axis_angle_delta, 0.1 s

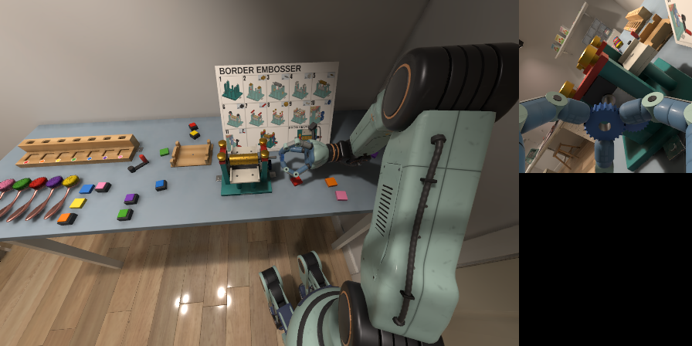R 406 -2 100, 26 97 0, 7 -2 -100, 30, tips 0 -24 132, 20 11 132, -20 10 132. Base. Camera 77 185 507, 57 -20 -80, -34 -94 0

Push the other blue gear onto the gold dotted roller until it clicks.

position: 0.0 0.1 -0.6; rotation: 0.96 0.21 0.18 0.8; gripper: 1.5; thumb: 0.0 0.2 -0.1; index: -0.4 -0.2 -0.2; middle: 0.4 -0.2 -0.2
